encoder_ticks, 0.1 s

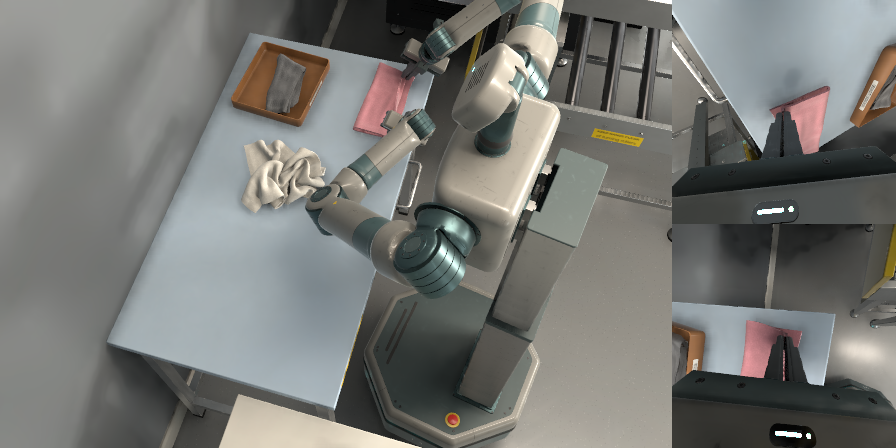R joints 51 85 -96 118 28 -45 -31, 444 -553 879, 42 -15 -89, -90 -14 -40, 4. L joints 49 -17 -102 89 19 -78 26, 396 -340 878, 43 -38 -82, 90 14 40, 2. Torso joints 859. Base. Camera -71 810 2609, 24 -41 -88, -89 -45 -4
2624,3016,956,3385,2362,1535,1694,4,2608,1860,893,3059,2259,1157,2339,2,859,0,0,2048

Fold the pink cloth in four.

2621,3017,956,3386,2352,1540,1703,30,2608,1860,893,3059,2260,1156,2339,30,859,0,0,2048
